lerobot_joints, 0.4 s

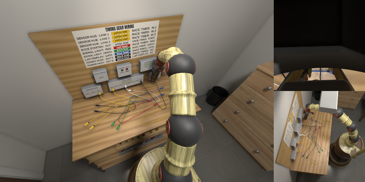R joints 25 30 22 68 8 49 -30, 724 -289 74, 22 1 -98, 1 -100 0, 29. Torso joints 66. Base. Head -22 48. Camera 52 159 777, 62 -25 -75, -37 -93 0
{"j1.pos": 24.8, "j2.pos": 29.5, "j3.pos": 21.9, "j4.pos": 68.5, "j5.pos": 7.6, "j6.pos": 48.5, "j7.pos": -29.9, "grip.pos": 22, "t1.pos": 66.4, "forward.pos": 0.0, "left.pos": 0.0, "turn_left.pos": 0.0, "pan.pos": -21.7, "tilt.pos": 47.8}

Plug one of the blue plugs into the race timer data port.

{"j1.pos": 24.9, "j2.pos": 29.4, "j3.pos": 22.0, "j4.pos": 68.6, "j5.pos": 7.7, "j6.pos": 48.4, "j7.pos": -30.1, "grip.pos": 22, "t1.pos": 66.4, "forward.pos": -0.1, "left.pos": 0.0, "turn_left.pos": 0.0, "pan.pos": -21.5, "tilt.pos": 47.9}
